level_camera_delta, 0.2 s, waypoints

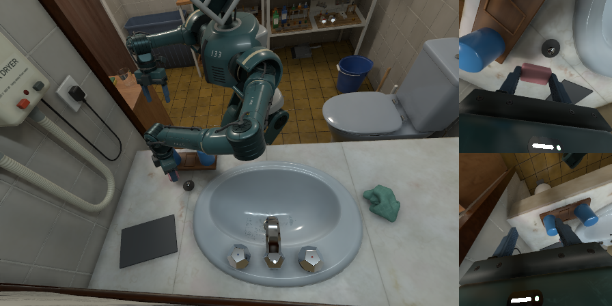R -383 562 696, -6 96 -27, 98 1 -19, 76. L -324 686 413, -13 99 -6, 42 0 -91, 56. Base. Camera 787, -12 81 57, 99 15 0

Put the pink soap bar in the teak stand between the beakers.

R498493515501500500500 L517500548500529499498 B500500500
